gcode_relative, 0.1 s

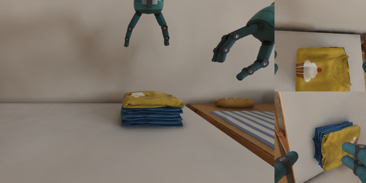R 494 -254 994, 16 56 -82, -6 83 55, 67, tips 0 -43 146, 12 41 147, -12 41 147. L 624 -35 1088, 52 0 -85, 0 -100 0, 126, tips 0 75 145, 12 -74 147, -12 -74 147. Base. Head 0 10. Camera 190 0 976, 99 0 -17, 0 -100 0

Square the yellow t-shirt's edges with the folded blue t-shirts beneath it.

T1 G91 G1 X-2.3 Y-0.1 Z1.2 A-0.9 B0.0 C-0.2 S99.4
T2 G91 G1 X-5.0 Y5.0 Z-0.2 A0.0 B0.3 C0.0 S126.1
